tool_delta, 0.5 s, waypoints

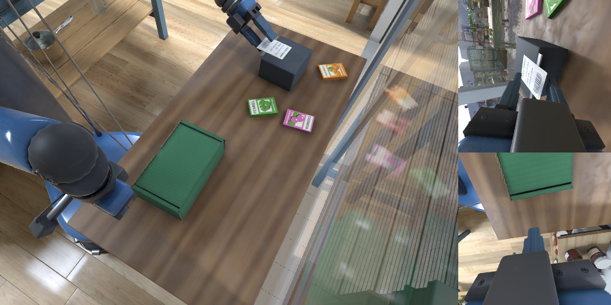R -196 545 173, 0 100 0, 88 0 -47, 0. L 123 584 695, 71 51 -48, -42 86 28, 48. Base. Camera 668, 2 88 48, 100 -3 0

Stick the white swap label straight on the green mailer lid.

R500500500 L500500500500500500452 B500500500
